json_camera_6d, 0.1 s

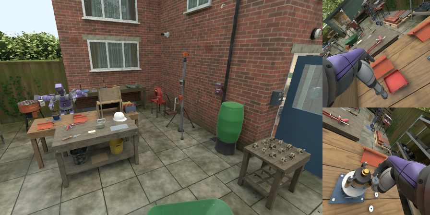R -2160 42 3120, -1 94 34, 9 34 -93, 23, tips 13 28 124, 24 67 126, 6 66 125, -10 40 58. L -1788 -125 3239, -1 94 34, -41 -31 85, 72, tips 15 12 123, 15 -106 124, 6 -44 74, -10 -40 66. Base. Camera 2097, 1 -94 -34
{"right": {"position": [-2.160, 0.042, 3.120], "rotation": [0.996, -0.021, 0.088, 0.090, 0.344, -0.934], "gripper": 0.023, "thumb": [0.013, 0.028, 0.124], "index": [0.024, 0.067, 0.126], "middle": [0.006, 0.066, 0.125], "ring": [-0.010, 0.040, 0.058]}, "left": {"position": [-1.788, -0.125, 3.239], "rotation": [-0.911, 0.132, -0.392, -0.413, -0.314, 0.855], "gripper": 0.072, "thumb": [0.015, 0.012, 0.123], "index": [0.015, -0.106, 0.124], "middle": [0.006, -0.044, 0.074], "ring": [-0.010, -0.040, 0.066]}, "base": [0.000, 0.000, 0.000]}

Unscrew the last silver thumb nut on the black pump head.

{"right": {"position": [-2.161, 0.043, 3.120], "rotation": [0.924, 0.142, -0.355, -0.382, 0.315, -0.869], "gripper": 0.026, "thumb": [0.014, 0.026, 0.124], "index": [0.024, 0.068, 0.126], "middle": [0.006, 0.067, 0.124], "ring": [-0.010, 0.040, 0.058]}, "left": {"position": [-1.789, -0.125, 3.239], "rotation": [-0.911, 0.132, -0.391, -0.413, -0.313, 0.855], "gripper": 0.072, "thumb": [0.015, 0.012, 0.123], "index": [0.016, -0.106, 0.124], "middle": [0.006, -0.044, 0.074], "ring": [-0.010, -0.040, 0.066]}, "base": [0.000, 0.000, 0.000]}
